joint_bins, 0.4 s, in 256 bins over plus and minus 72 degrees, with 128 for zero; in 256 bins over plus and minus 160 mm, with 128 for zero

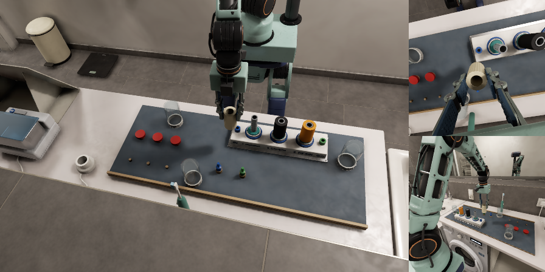R joints 29 21 31 101 -12 61 6, 499 -29 193, 1 -1 -100, -1 100 -1, 39. Torso joints 419. Base. Camera 1085 81 914, -55 -19 -81, -20 97 -9

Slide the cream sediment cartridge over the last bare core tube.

120 118 132 135 133 130 138 67 128 128 128 128
